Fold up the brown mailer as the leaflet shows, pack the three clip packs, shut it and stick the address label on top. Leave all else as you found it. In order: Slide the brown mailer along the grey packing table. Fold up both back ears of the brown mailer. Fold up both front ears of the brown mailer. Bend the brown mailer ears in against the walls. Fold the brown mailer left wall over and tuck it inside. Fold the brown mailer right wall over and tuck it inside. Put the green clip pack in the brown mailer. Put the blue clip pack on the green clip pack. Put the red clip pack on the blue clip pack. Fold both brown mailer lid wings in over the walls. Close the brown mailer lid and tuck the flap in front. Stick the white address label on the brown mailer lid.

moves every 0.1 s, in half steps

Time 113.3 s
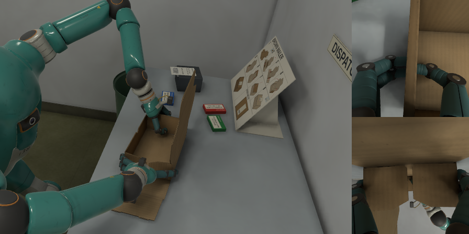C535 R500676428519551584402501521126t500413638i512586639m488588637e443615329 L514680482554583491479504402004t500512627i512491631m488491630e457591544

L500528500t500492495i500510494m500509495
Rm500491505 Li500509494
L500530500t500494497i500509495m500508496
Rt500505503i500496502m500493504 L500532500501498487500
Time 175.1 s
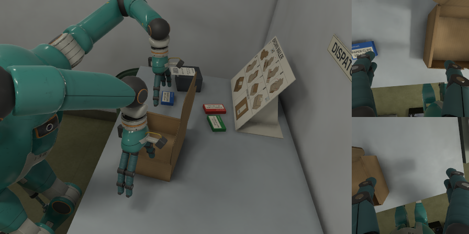C535 R495649396513599495462500407126t500425645i512574647m488574647e438566348 L505649498514599496478499403126t500575646i512427647m488426647e460593565

Rt500503500i500497500m500497500 L516504506500510500500t500497500i500502500m500503500
Rt500511500i500489500m500489500 L536506514500522500500t500489500i500511500m500511500
Rt500512500i500488500m500488500 L567512524500542500500t500488500i500512500m500512500
Rt500511500i500489500m500490500 L595518530500558500500t500490500i500511500m500511500
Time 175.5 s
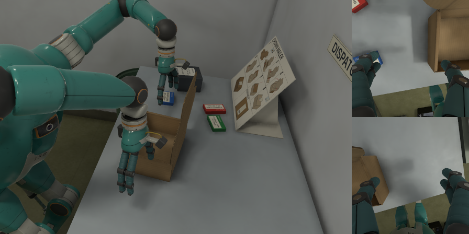C535 R495649396513599495462500407114t500434646i512565647m488565647e438566348 L513650501513599494461499408113t500566646i512436647m488436647e461594565

Rt500508500i500490500m500490500 L610524531499568499500t500492500i500511500m500511500
Rt500506500i500489500m500490500 L618526525500570497500t500494500i500511500m500511500
Rt500505500i500489500m500490500 L622528512500570497500t500494500i500511500m500511500
Rt500506500i500490500m500490500 L623528500500568497500t500494500i500504500m500504500
